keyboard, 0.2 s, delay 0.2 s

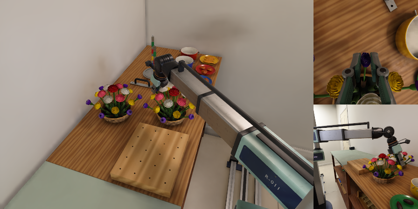R 1 707 984, -16 91 39, 75 -15 65, 16. Camera 773, 1 64 77, 100 -1 0

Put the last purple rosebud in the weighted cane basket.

> z23
